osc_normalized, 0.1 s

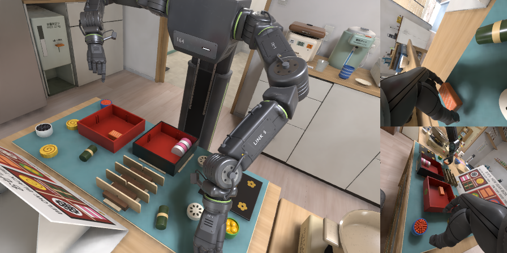R 351 -266 872, 0 0 -100, 60 80 0, 35, tips 13 7 104, 13 73 105, 5 37 62, -8 34 56, -18 33 50. L 645 380 750, -13 34 -93, -99 1 14, 43, tips 13 -1 105, 12 -77 106, 5 -37 63, -8 -34 55, -18 -33 50. Base. Camera 927 381 1281, -75 -31 -59, -48 86 17

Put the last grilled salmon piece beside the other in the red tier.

[0.000, 0.000, 0.000, 0.000, 0.000, 0.000, 0.12, 0.000, 0.000, 0.000, 0.000, 0.000, 0.000, 0.000, 0.000, 0.000, 0.000, 0.000, 0.000, 0.000, 0.000, 0.000, 0.000, 0.000, 0.000, 0.000, 0.000, 0.000, -0.07, 0.000, 0.000, 0.000, 0.000, 0.000, 0.000, 0.000, 0.000, 0.000, 0.000, 0.000, 0.000, 0.000, 0.000, 0.000, 0.000, 0.000, 0.000]
